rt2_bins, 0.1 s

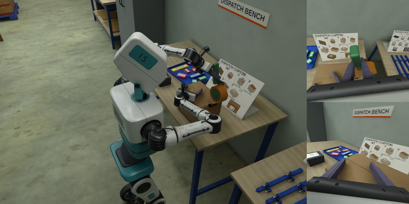R 540 168 1078, 81 54 -25, 56 -83 0, 96. L 562 -17 1275, 71 -13 -69, 1 -98 20, 22. Base. Camera -279 -928 2074, 32 70 -64, 90 -44 -3

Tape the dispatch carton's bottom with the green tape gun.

0 128 128 128 128 128 128 63 128 132 128 124 128 128 255 128 128 128
